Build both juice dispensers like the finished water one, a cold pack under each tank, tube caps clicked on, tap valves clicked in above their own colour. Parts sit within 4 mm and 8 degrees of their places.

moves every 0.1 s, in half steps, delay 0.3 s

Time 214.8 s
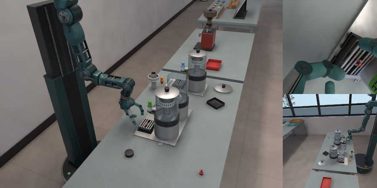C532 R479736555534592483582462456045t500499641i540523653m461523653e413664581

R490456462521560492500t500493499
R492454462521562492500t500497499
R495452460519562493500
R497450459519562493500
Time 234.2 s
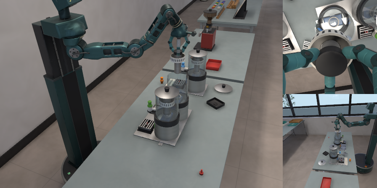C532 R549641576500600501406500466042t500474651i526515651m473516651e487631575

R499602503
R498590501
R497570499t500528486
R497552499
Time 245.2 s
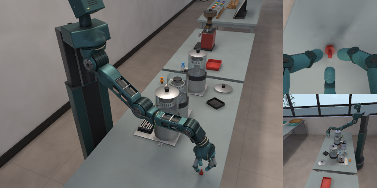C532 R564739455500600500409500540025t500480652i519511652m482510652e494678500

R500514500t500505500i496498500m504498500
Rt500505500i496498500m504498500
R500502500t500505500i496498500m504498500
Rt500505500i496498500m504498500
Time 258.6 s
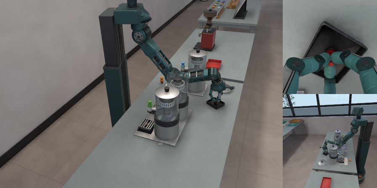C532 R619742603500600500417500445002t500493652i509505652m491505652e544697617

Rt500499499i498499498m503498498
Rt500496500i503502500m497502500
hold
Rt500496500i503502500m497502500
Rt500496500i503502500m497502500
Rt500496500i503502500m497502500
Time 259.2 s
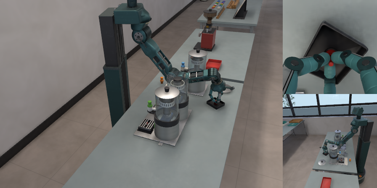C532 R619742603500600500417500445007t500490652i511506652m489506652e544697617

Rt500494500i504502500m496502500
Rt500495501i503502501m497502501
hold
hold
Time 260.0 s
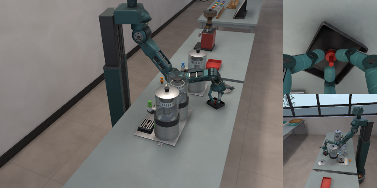C532 R619742603500600500417500445023t500481653i517510653m483510653e544697617

R500478500
hold
hold
hold
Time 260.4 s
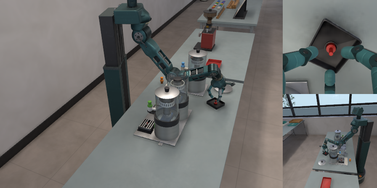C532 R619733603500600500417500445046t500468653i527516653m473516653e546696617

R513492521504496496500
R528484542511492490500
R541478564516486483500
R547478579520484481500
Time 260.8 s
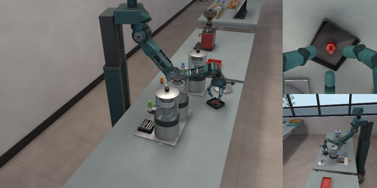C532 R620733604501600501417502444047t500468653i528516653m472516653e546696617

R550480589522484478500
R551482591524484477500
R549486592527484473500
R547488593528484470500
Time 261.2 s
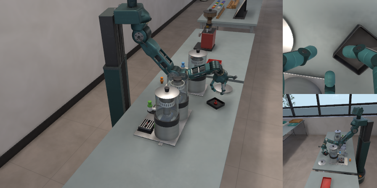C532 R629728620513598515425520437047t500468653i528516653m472516653e549695620

R544494592528484468500
R543498590530486467500
R536506580529490469500
R530514563527492473500
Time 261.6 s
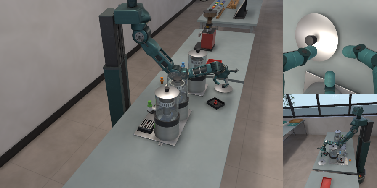C532 R640725639529589535439545435047t500468653i528516653m472516653e549695623

R517526538516494483500
R508532516507498492500
R501522502
hold
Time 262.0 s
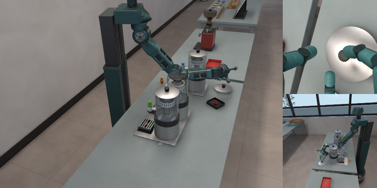C532 R646728653541575551453566441047t500468653i528516653m472516653e550695626

R499500498
hold
R500504500
R500514500
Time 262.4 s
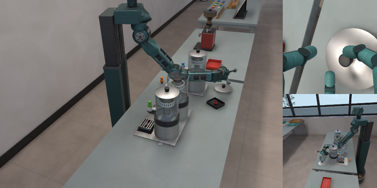C532 R647731653542575552453567442047t500468653i528516653m472516653e550695626

R500524500
R500528500
R500528500
R500528500
R500524500
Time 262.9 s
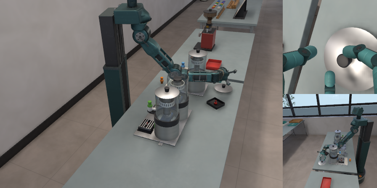C532 R647735653542575552453567442047t500468653i528516653m472516653e550695626

R500520500
R500516500
hold
hold
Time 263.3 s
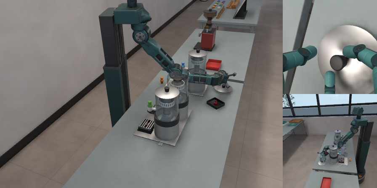C532 R647739653542575552453567442047t500468653i528516653m472516653e551694626

hold
Rt500499500i489493501m512493501
Rm510494502
Ri488493500m512493500
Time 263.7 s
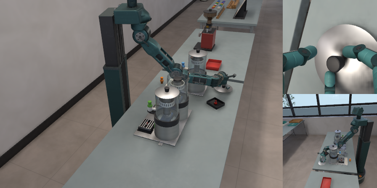C532 R647741653542575552453567442047t500468653i527516653m473516653e551694626

Ri493496499m508495498
Ri490494497m511493496
Ri490494496
hold
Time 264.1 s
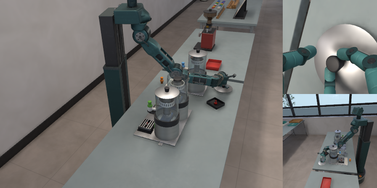C532 R646741653542575552453567442033t500467653i518511655m482511655e551694626

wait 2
R500472500
R501440497
R498408487498496501500
R493392477495494503500
R492384466493494504500
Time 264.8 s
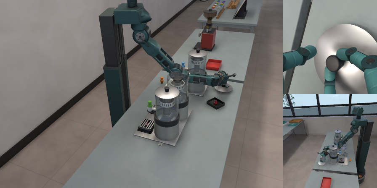C532 R647736653542575552453567442033t500467653i518511655m482511655e550695626

R490386462491494505500
R486388460489494505500
R484390459488494508500
R482392455488494508500
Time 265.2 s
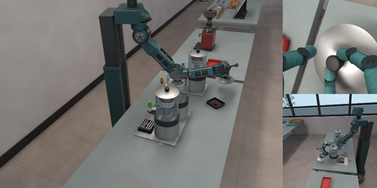C532 R645713647538578550454563437033t500467653i518511655m482511655e552692623

R481390454489494510500
R476394454489494510500
R474394453490494507500
R469396453490494507500
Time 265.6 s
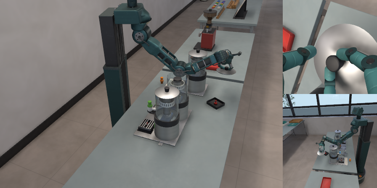C532 R641692638531584544454554430033t500467653i518511655m482511655e559684617

R466396450490494507500
R461398450492496506500
R456404448494498505500
R450408445
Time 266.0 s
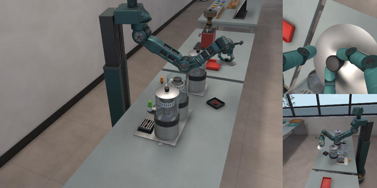C532 R635670628525588539454547425033t500467653i518511655m482511655e566671610

R444412443496500500500
R437420442497502499500
R430426441499504498500
R423434440502506495500
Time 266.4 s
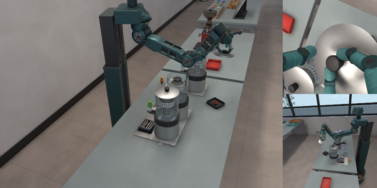C532 R625651617523590536453543423033t500467653i518511655m482511655e567659600

R417440439502508495500
R413448439504508494500
R408456439503508492500
R405464441503508492500
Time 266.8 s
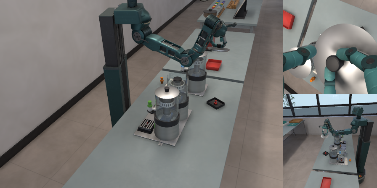C532 R610638605528589535452545425033t500467653i518511655m482511655e562654588

R400470441501510493500
R399474442503510492500
R399478442503510492500
R398486444503512492500
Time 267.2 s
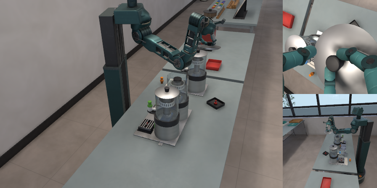C532 R588629591537587534449549429033t500467653i518511655m482511655e549652574

R395492448503514492500
R393504453504514491500
R396520459507514492500
R405548467511516495500
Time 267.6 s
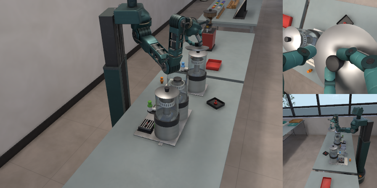C532 R567627579545583532446554435033t500467653i518511655m482511655e529652562

R421572477515518495500
R449596492516516496500
R476606505518512500500
R496604513517508503500
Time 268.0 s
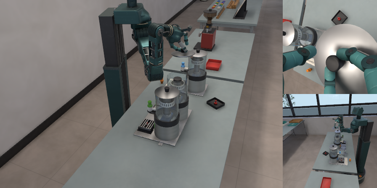C532 R550635574552579532443561445033t500467653i518511655m482511655e508665560

R505592515513506503500
R505574511
R503552505504500503500
R500528500
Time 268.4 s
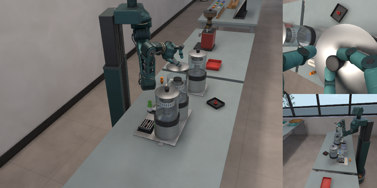C532 R548656575555575537439566456033t500467653i518511655m482511655e502685572

R500508500500500500500
R500500500
hold
hold
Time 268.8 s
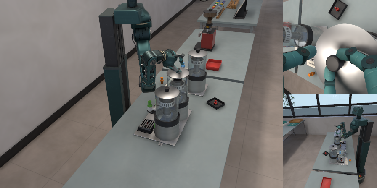C532 R548663576555575538439567457033t500467653i518511655m482511655e502690577

R500502500
R501508497
R501512497501500502500
R500512500
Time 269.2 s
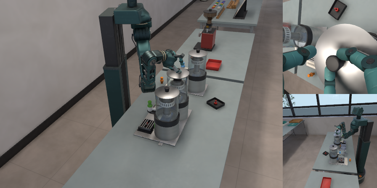C532 R548664576555575538439567457033t500467653i518511655m482511655e502691577

R500510500
R500510500
R500510500
R500510500
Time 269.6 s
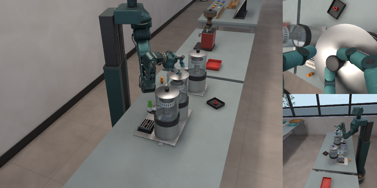C532 R548666576554575538438566457033t500467653i518511655m482511655e502692579

R500508500
hold
hold
hold
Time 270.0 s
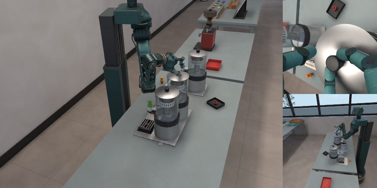C532 R548668576554575538438566457033t500467653i518510655m482511655e502693580

Ri509505500m491505500
Ri513507500m487507500
hold
R498502501i504503500m494504500
R498502501i498499500m499501500
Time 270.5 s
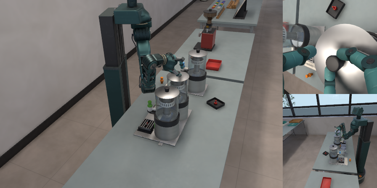C532 R548668576554575538438566457038t500467653i521512654m478512655e502693580

Ri494497500m503498500
R500502500i491495500m506496500
Ri495497500m509495500
Ri499500500m506496500
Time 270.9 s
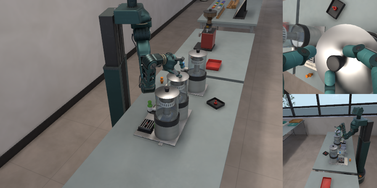C532 R548668576554575538438566457047t500467653i527515654m472516654e502693580

Ri503502499m500500499
Ri504502499m496502499
Rm494504498
R500498500i502501499m496502499
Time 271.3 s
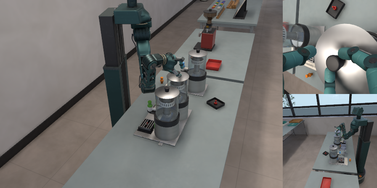C532 R548668576554575538438566457037t500467653i521512654m480512655e502693580

R500480500
R500462500
R500456500
R500464500
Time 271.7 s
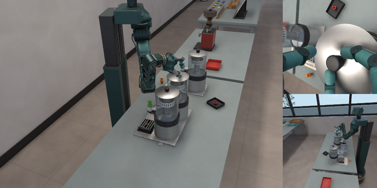C532 R548668576554575538438566458044t500467653i525514653m475515653e502693579

R501478502
hold
hold
hold
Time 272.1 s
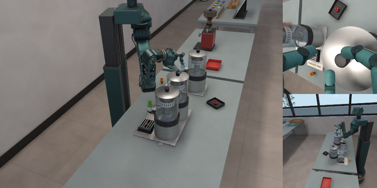C532 R548660576554575538438566457044t500467653i525514653m475515653e503688575

Rt500510500i510506500m488507500
Rt500519499i520511502m480512502
Rt500528490i523513502m477513502
Rt500529486i523513500m477513500
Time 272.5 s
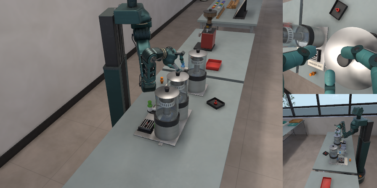C532 R548660576554575538438566457046t500469653i527516653m472516653e503688575

Rt500527485i521512498m480512498
Rt500521487
hold
hold
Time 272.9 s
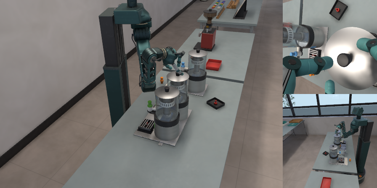C532 R548660576554575538438566457072t500505640i555532654m444532654e503688575

hold
R498478483498504501500
R495456464497506504500t500500497
R500432446496508506500t500501496
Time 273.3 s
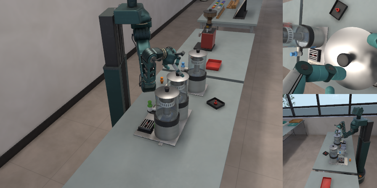C532 R548660576554575538438566457092t500518631i562536653m437536653e503688575

R510422436496508511500t500501496
R532420435497508513500t500501497
R552428438497506517500t500500498
R578442450497504517500
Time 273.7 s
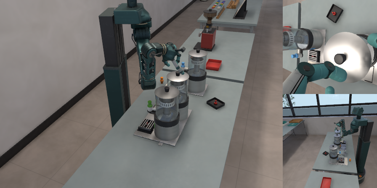C532 R548648566553578534433563459092t500519627i562536653m437536653e503675565

R596456463497502517500
R608478479497502517500
R613494492496502518500
R614512503495502516500
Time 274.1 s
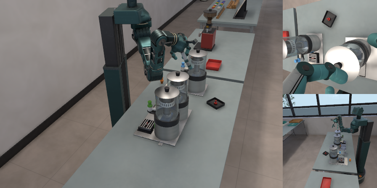C532 R562635555544584532426554461092t500519625i562536653m437536653e516656558

R614524512495500516500t500500501
R611536520493500517500
R606544527491498518500t500500502
R599552533489498519500
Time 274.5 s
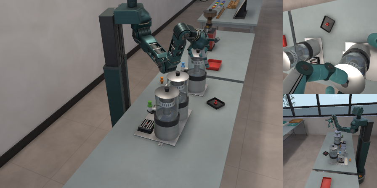C532 R584637555533589531419543460092t500519626i562536653m437536653e534648562

R595558537488496520500
R587566543487494522500t500500498
R578572548485494523500t500500497
R567580553483492524500
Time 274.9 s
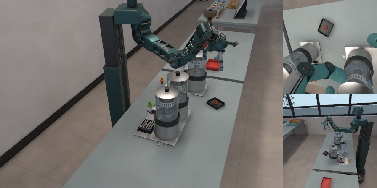C532 R604647561519595525415529456092t500519628i562536653m437536653e550646572

R559584555482492522500
R549586556483494520500t500500499
R542590557485494519500
R534592559486494516500
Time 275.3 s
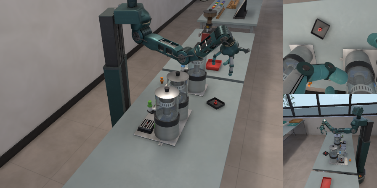C532 R618662571501599516414509449092t500519625i562536653m437536653e561647585

R528594560485496514500t500500501
R523596558484498513500
R517596556485498510500
R512598554488498506500t500500502
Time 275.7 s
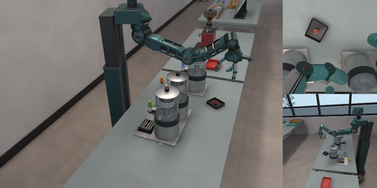C532 R625681582488599505416493446092t500519624i562536653m437536653e567656597

R507600553489498505500
R501602551489498505500t500500502
R498602548490498503500t500499502
R492602547491498500500t500500501
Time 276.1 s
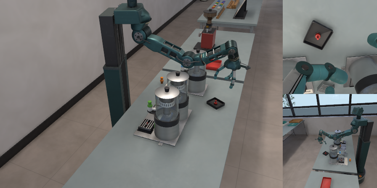C532 R628702593482598495418482446092t500519626i562536653m437536653e567667609

R489600544491500500500t500500498
R488594538494500501500t500501497
R489584528496500500500t500500497
R493568517
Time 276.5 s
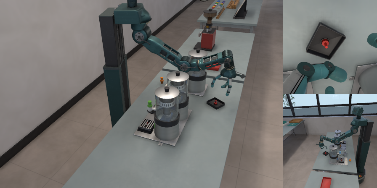C532 R627723603480597488419477446092t500519627i562536653m437536653e562680617

R496548506t500500499
R499526503
hold
Rt500500501
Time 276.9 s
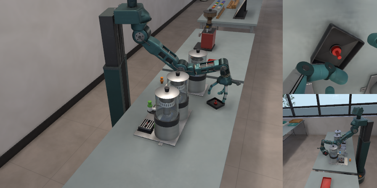C532 R625737607480597486419476447092t500519624i562536653m437536653e559685621

hold
R500502500
R500514500t500500502
R500526500
R500532500t500499502
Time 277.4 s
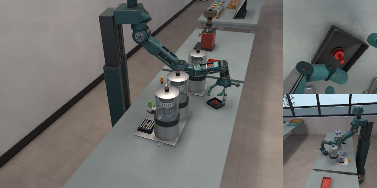C532 R625738607480597487419476447093t500519625i562536653m437536653e559685621

R500530500t500499502
R500526500t500500501
R500520500t500501497
R500510500
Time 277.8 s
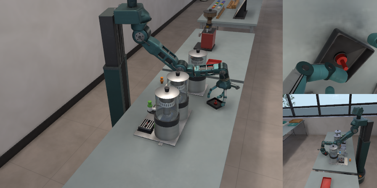C532 R625745607480597487419476447092t500518628i562536653m437536653e558686621

hold
R500500500t500500499
hold
Ri491495500m509495500
